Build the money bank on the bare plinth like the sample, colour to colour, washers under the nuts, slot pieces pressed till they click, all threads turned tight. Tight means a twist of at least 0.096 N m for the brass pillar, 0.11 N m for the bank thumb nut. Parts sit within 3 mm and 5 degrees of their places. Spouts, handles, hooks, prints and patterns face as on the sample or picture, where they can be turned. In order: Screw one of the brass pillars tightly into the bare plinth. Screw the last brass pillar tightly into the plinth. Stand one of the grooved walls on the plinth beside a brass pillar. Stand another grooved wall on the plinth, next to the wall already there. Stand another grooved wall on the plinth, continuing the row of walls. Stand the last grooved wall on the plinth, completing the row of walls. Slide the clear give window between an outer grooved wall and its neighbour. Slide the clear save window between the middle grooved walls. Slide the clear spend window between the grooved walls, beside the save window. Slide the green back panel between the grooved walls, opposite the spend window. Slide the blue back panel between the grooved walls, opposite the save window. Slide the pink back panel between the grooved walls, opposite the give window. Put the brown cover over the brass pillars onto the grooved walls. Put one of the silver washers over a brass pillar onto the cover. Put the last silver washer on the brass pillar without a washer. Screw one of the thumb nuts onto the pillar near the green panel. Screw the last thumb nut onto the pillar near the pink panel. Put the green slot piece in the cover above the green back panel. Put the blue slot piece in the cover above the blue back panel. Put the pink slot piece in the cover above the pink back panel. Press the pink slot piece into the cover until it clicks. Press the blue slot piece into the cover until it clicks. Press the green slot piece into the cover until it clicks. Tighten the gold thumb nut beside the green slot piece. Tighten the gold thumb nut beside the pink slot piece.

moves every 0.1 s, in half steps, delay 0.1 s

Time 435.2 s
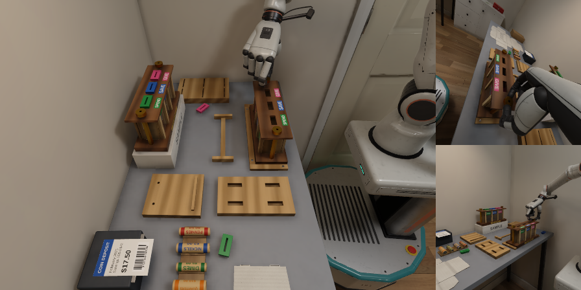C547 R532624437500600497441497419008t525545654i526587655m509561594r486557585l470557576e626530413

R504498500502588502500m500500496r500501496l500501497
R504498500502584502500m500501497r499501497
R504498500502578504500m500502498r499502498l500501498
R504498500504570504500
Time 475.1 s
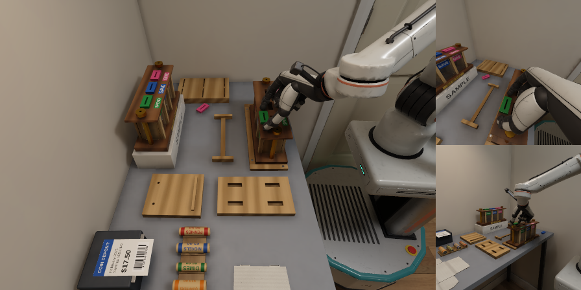C547 R526617387452588502501498600043t521522676i521611678m509563601r486557587l469556579e647526398

R502468502
R500472502r500500503
R500484502r500501502l501500501
hold
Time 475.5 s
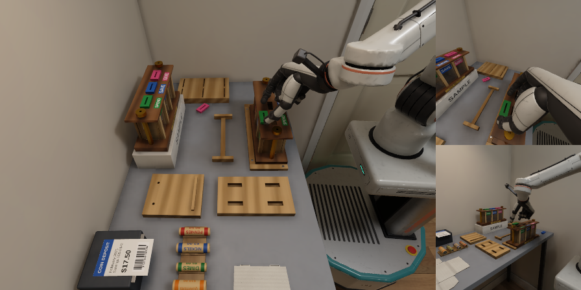C547 R526612387452588502501498600043t521522676i521611678m509562605r486556592l470555584e648526399

Rr500501502
hold
Ri500501500r500501501
Rt500496501i500506501
Rt500485502i500518502
Rt500472501i500529500
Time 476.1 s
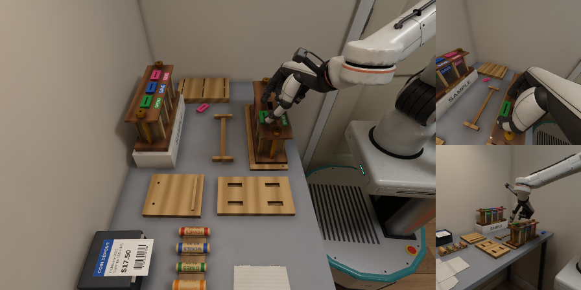C547 R526612387452588502501498600048t521519677i521615679m509562605r486557594l470555584e648526399

Rt501470498i501528497
Rt501479496i501517496
hold
hold
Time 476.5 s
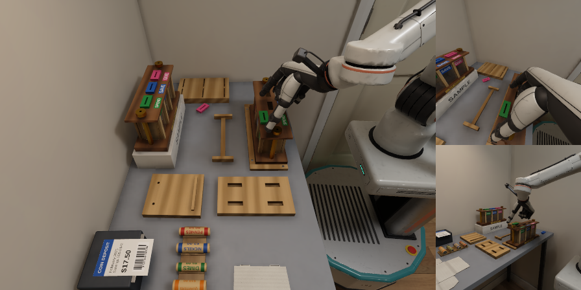C547 R526612387452588502501498600096t522486676i522647676m509562605r486557594l470555584e648526399

Rt500499500i500501500
hold
hold
hold
